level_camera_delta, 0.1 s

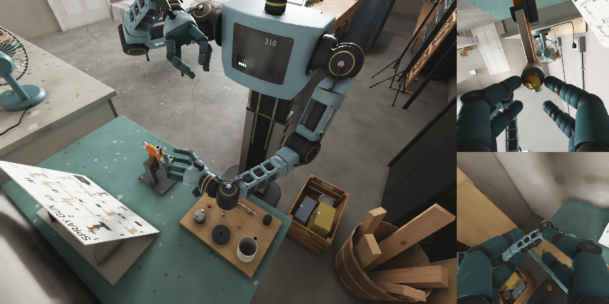R -68 258 497, 41 52 -75, -89 40 -20, 22, tips 19 -19 131, 19 19 131, -19 19 131, -19 -19 131. L -159 541 437, -81 0 58, -56 -24 -79, 27, tips 19 21 131, 19 -22 131, -19 -21 131, -19 21 131. Base. Camera 1559, 3 75 66, 100 -4 0

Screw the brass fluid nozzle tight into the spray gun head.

R500500500500500500499t500500500i500500500m500500500r500500500 L494500491554500461500t500500500i500500500m500501500r500499500 B500500500
